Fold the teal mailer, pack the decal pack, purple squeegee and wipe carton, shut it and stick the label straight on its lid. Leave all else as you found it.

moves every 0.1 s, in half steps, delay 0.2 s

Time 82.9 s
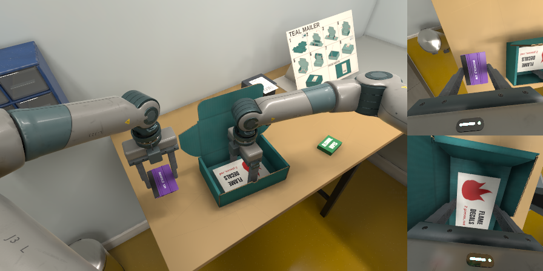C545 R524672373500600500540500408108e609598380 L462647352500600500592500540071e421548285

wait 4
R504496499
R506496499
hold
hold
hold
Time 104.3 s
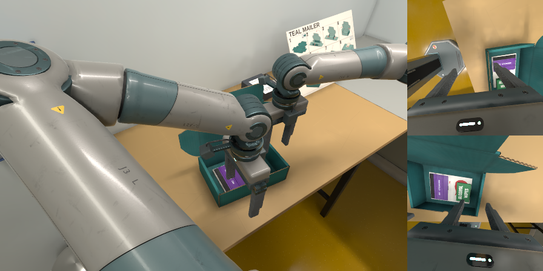C545 R550645379501600500592499540065e634581388 L518641335500600500461500592112e449536305

R495418517500470500505 L488482519500532500500
R491386526500458500500 L481476527500542500500
R491384524498456500503 L479474527500544500497
R492386528498456500500 L480474529500546500500
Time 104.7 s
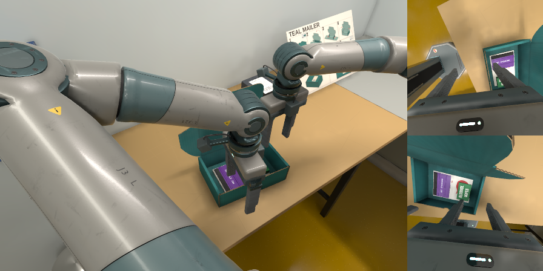C545 R549637382500600500587500550070e634577388 L517640337500600500472500596109e448536304

R493392532498456500503e485432495 L482474528500546500497e492500490
R493410542500456500500e482438494 L482476528500546500500e494500493
R490432557500456500500e480456494 L482474528500544500500
R486466579500456500500e471482496 L482474530502544500500
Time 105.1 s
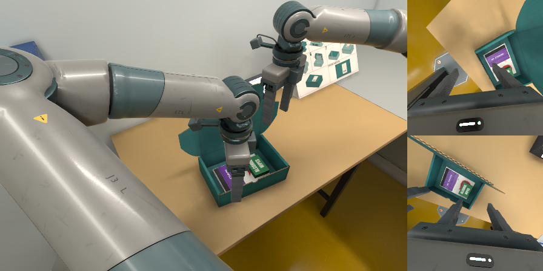C545 R548617387500600499570501572076e632566388 L513635342501600500500500600103e446536302

R485490591500458500500 L482476528502544500497
R490504570500472500500 L480476529500546500500
R495504534500486500503 L480476529500546500497
L482474528500546500500
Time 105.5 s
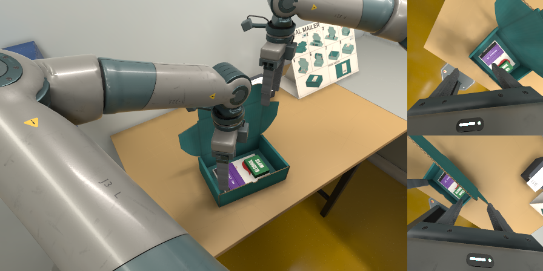C545 R545611401501600498548501588076e627560387 L510631348501600500528500596100e445536300

L483474526500544500500
R503498497 L481474527500544500500
L482476528500544500497e500502502
L482476530502546500500
